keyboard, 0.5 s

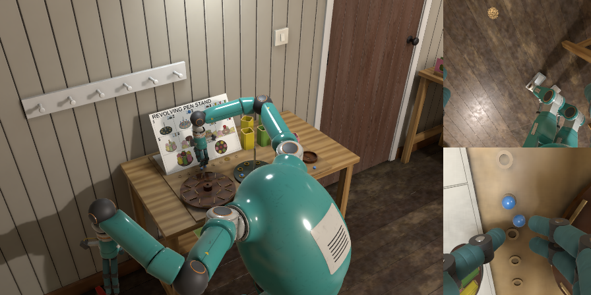R -139 1154 1642, -1 100 -1, 47 0 -88, 22, tips 0 -20 146, 12 19 147, -12 19 147. L -350 989 852, 0 100 0, -3 0 100, 126, tips 0 75 145, 12 -74 147, -12 -74 147. Base. Camera 1998, -2 55 84, 100 3 0

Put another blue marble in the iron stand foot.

R> f31 w1 x9 thumb 0 5 0 index 0 -5 0 middle 0 -5 0
